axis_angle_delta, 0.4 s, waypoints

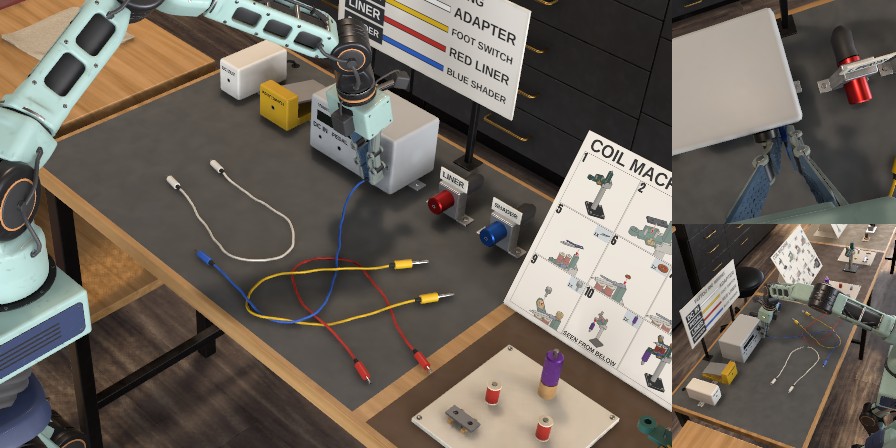R 694 -95 52, 26 -1 -97, -3 -100 0, 11. Base. Camera -510 -1113 1175, 58 53 -62, 70 -72 5

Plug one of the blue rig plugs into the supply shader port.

position: -0.2 0.0 0.1; rotation: 0.25 0.97 0.02 0.5; gripper: 2.7
base: 0.0 0.0 0.0
